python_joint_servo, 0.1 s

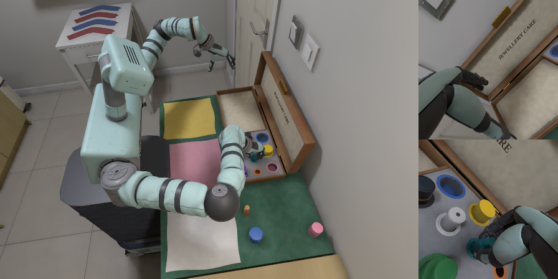R joints 109 53 -93 112 -148 81 -108, 572 -75 51, 1 2 -100, 100 0 1, 14, tips 12 25 104, 18 51 105, 3 52 105. L joints 93 88 -38 123 122 -113 96, 494 249 263, 0 0 -100, -100 0 0, 81, tips 13 10 103, 18 -89 104, 3 -90 105. Torso joints 128. Base. Camera 374 -582 883, 3 60 -80, 99 -13 -7
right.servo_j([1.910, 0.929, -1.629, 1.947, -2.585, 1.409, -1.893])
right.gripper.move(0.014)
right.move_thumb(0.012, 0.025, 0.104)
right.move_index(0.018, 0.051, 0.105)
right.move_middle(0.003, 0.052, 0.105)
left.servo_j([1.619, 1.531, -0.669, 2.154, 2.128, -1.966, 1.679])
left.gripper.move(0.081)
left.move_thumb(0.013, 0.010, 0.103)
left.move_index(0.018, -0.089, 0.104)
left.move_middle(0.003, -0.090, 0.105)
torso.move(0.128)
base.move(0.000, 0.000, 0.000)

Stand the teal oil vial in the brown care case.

right.servo_j([1.899, 0.924, -1.634, 1.945, -2.599, 1.404, -1.883])
right.gripper.move(0.000)
right.move_thumb(0.014, 0.039, 0.100)
right.move_index(0.017, 0.041, 0.102)
right.move_middle(0.004, 0.048, 0.103)
